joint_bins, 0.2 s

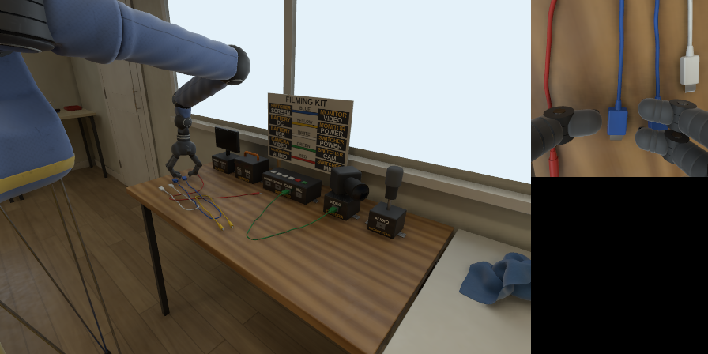R joints 81 13 -106 80 -69 -1 16, 767 57 21, -7 6 -100, -78 61 9, 31, tips 0 -28 159, 15 26 160, -15 26 160. Torso joints 822. Base. Camera -228 -840 540, 84 39 -38, 42 -91 -1

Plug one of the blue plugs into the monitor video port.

125 127 127 125 130 126 126 53 128 128 128 128 128 128 128 128 128 128 128 128 128
